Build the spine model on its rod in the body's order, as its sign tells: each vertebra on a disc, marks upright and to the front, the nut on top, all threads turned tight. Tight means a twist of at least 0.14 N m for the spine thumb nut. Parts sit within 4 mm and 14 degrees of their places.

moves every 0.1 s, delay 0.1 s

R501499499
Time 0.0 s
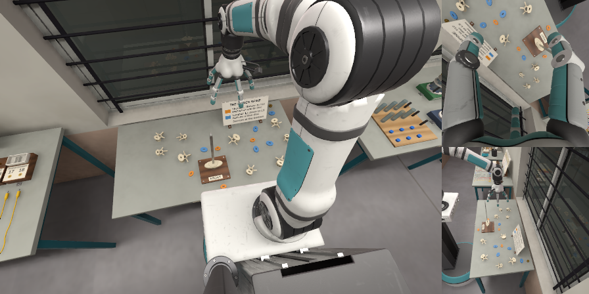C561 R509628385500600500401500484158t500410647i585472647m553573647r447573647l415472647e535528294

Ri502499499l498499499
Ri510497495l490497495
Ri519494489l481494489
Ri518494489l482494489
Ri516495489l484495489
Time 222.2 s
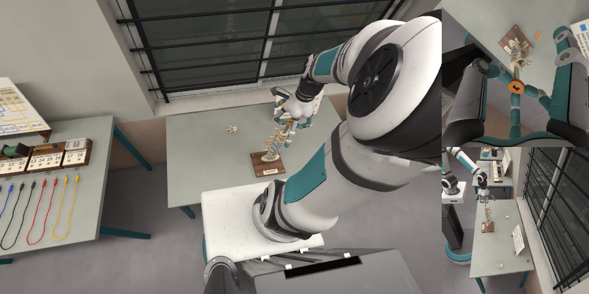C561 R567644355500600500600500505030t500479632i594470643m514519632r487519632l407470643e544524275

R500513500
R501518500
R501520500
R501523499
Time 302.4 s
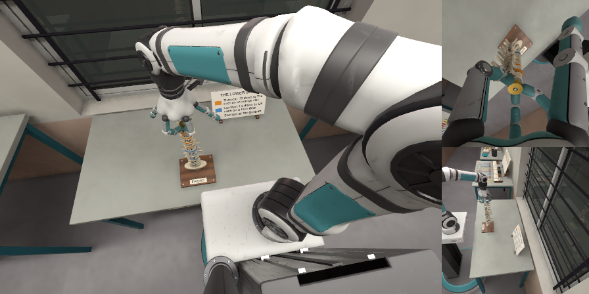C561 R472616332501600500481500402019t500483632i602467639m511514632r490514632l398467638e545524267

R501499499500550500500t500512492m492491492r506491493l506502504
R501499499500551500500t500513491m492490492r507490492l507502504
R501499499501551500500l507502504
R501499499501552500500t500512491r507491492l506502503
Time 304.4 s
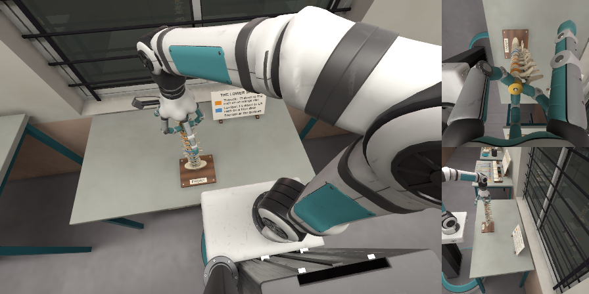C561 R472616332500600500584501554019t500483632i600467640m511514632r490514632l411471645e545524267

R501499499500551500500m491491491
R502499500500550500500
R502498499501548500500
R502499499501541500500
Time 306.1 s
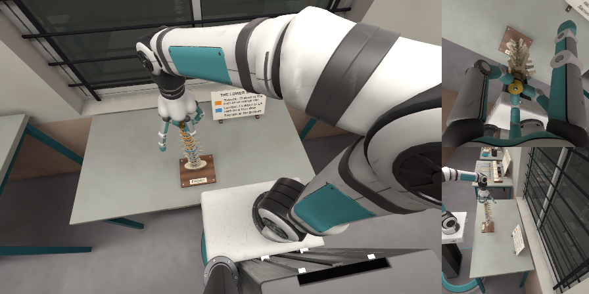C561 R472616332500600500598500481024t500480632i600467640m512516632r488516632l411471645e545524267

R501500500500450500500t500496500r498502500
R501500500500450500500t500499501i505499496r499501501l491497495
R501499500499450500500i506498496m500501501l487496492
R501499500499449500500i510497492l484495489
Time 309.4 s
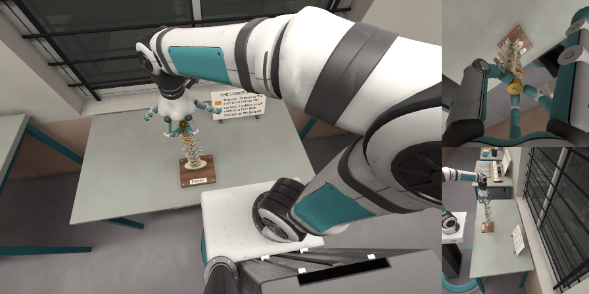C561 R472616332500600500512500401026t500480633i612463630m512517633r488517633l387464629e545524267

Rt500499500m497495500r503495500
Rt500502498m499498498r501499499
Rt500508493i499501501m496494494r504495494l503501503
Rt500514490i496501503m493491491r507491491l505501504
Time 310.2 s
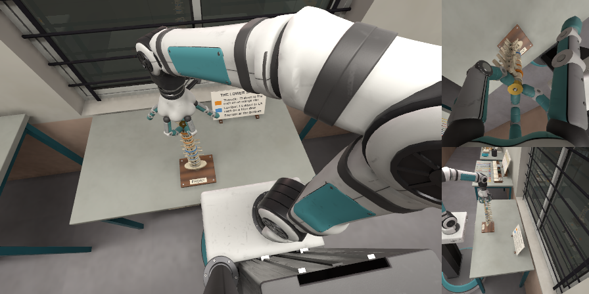C561 R472616332501600500494500400019t500483632i602467638m511514632r490514631l394466635e545524267

R502498499501548500500i498501501r507490492l506502504
R501498499501550500500i498501501m492489491l506502504
R501498499500551500500t500513490i497501502m492490491l506502504
R502498500500551501500i495501503r507491492l507502504
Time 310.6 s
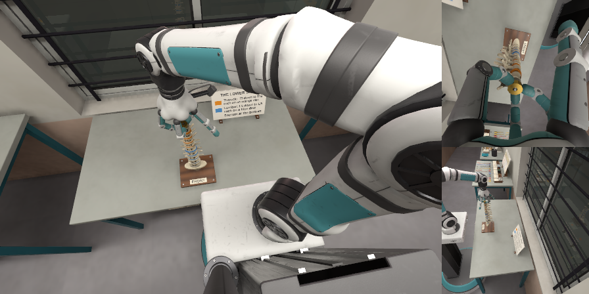C561 R472616332501600500430501429019t500483632i599468640m511514632r490514632l401468640e545524267

R502499500500551500500l507502504
R501498499500551500500
R501498499500551500500t500512491i498501501m493490492l505502502
R502499499500551500500
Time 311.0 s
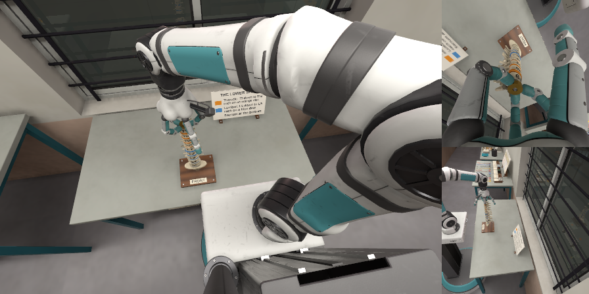C561 R472616332501600500400501498019t500483632i595469643m510514632r490514632l408470644e545524267

R502498499500550500500
R502498499500550500500i498501501
R502499499500551500500
R502499499500551500500
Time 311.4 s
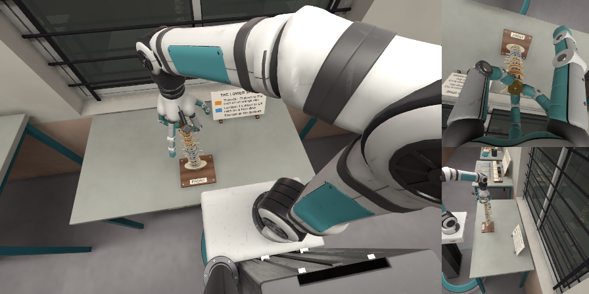C561 R472616332501600499427501568019t500483632i593470644m510515632r490514632l411471645e545524267

R502498499500551500500i498501501
R502498499500550500500
R502499499501543500500
R502499499501535500500
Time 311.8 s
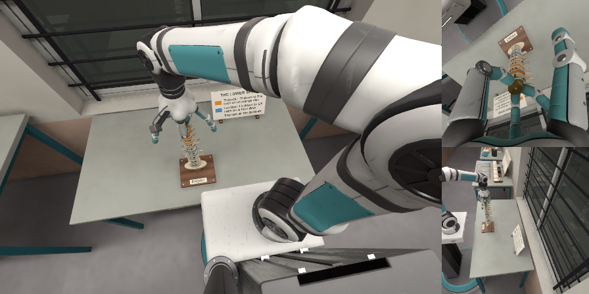C561 R472616332500600499494501600019t500483632i591471644m511514632r490514632l411471645e545524267

R501498499500532501500
R501498499500531501500i498500500m491490490r504490492
R501499500500531500500
R501499500500531500500
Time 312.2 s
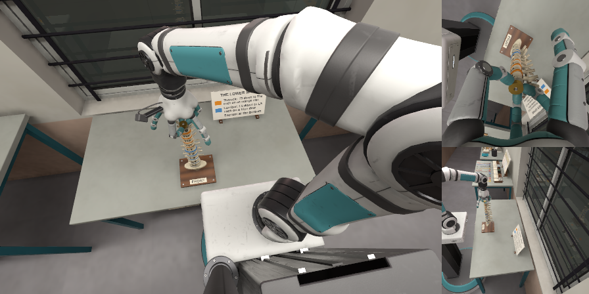C561 R472616332499600500541501591020t500483632i590471645m513513632r494516632l411471645e545524267

R502498499500531500500m490492492r501487493
R503498499500530500500
R503498499500531500500m489494493r499485493
R502498498500531500500
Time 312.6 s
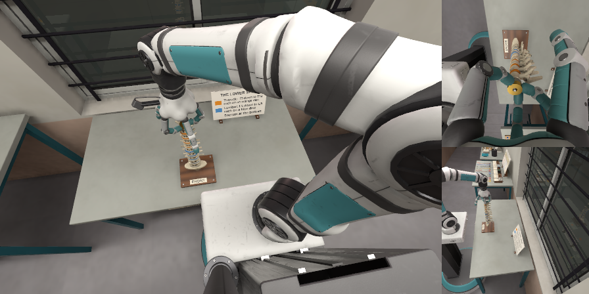C561 R472617332499600499577501563018t500483632i589471645m512511631r495517631l411471645e545524267

R502498498500531500500
R503499498500531500500t500511492m489496493r497484492
R503499498501531500500m487498493r497483491
R502499499501530500500t501511492r500485491
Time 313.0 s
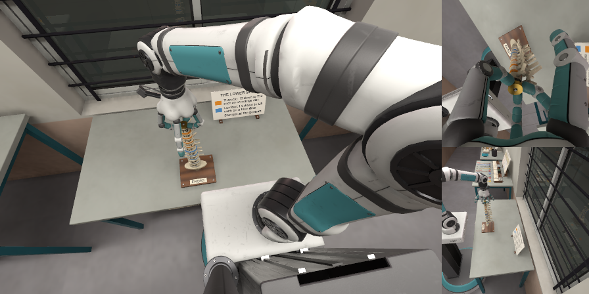C561 R472616332499600500598501522019t500483632i589471645m514509631r492516632l411471645e545524267

R502499497500520500500m486500494
R502499496500508500500m487502495
hold
hold
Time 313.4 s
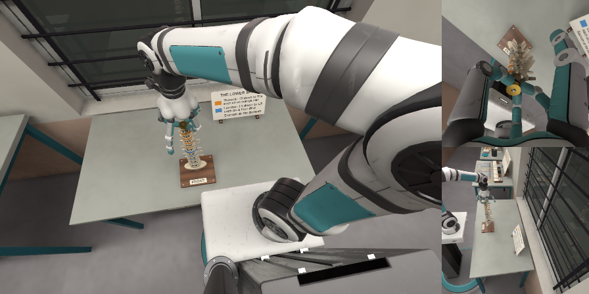C561 R472616332499600500600501498018t500483632i589471645m509512631r492516632l411471645e545524267

R501499496500513500500t501511492m493496495r498484491
R501499496500525500500
R501499496500529500500
R501499497500528500500
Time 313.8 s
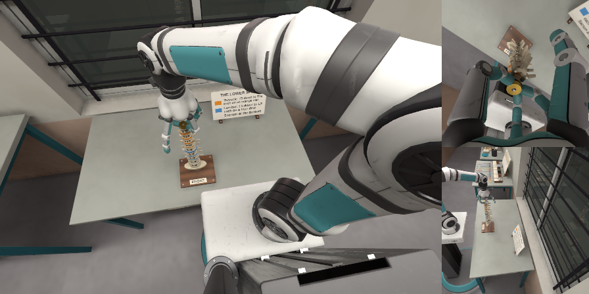C561 R472616332499600500597501475018t500483632i589471645m510512631r494517632l411471645e545524267

R501499498500518500500t501512491m490497495r498483491
R502500498500507500500t501512490m486497493r503487491
hold
hold
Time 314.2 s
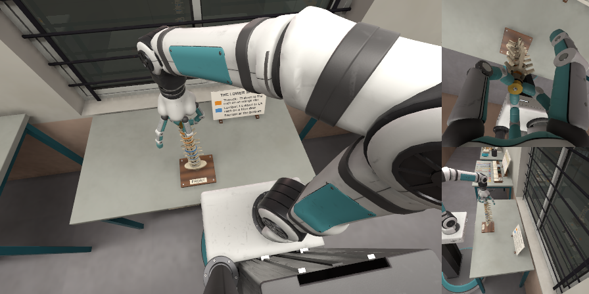C561 R472616332500600500590501455019t500483632i589471645m513512631r488514632l411471645e545524267

R501499498t501510493m491496495r504490493
R501498498t500503498m496499499r501496498
Rt500499500m499500500r500499500
R502498499m499501500r499500500
R502498499t500500499m499502499
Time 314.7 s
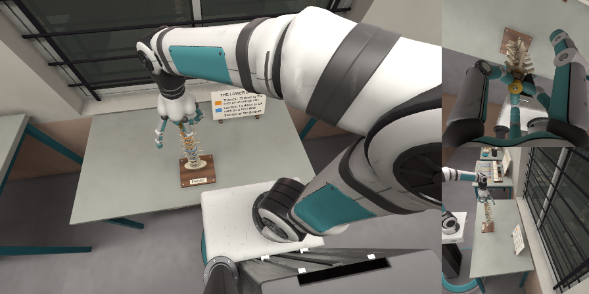C561 R472616332500600500589500455022t500480633i589471645m515511632r489515632l411471645e545524267

R501496499t500500499m499502499r499501499
R501489500t500498499i503499499m500504499r498503499l497499499
R501480500t500493499i510497495m502507500r496506500l490497495
R501472500t500490500i516495491m504510501r495508501l487496492
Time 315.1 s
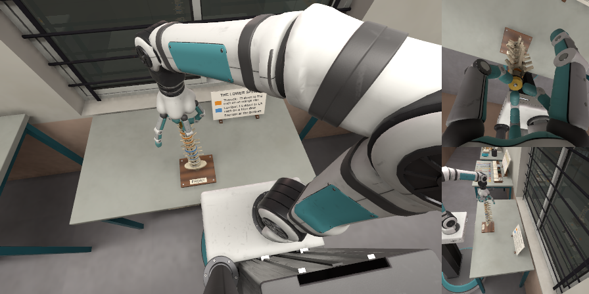C561 R472611332500600500589501455029t500477632i593470643m515516631r486517632l408470643e546524266

R502468499t500489501i515495490m505511502r494510502l487496492
R501471500t500490506i512496491m505510506r493510507l489496492
R501479500t500491508i508497493m506510509r494508508l492497494
R501489500t500491510i506498495m506509511r496506509l493498495
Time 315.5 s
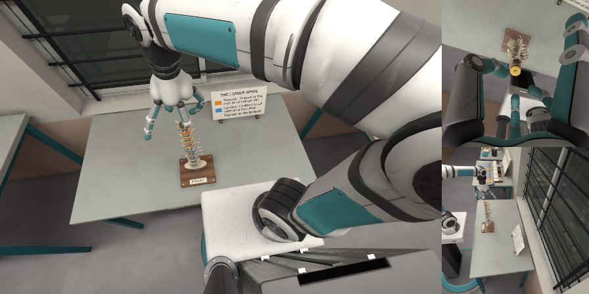C561 R472600332500600501589501455056t500464638i609464632m521528638r479529638l394465634e548524265

Rt500494507r496506507l494498495
hold
Rl498499498
hold
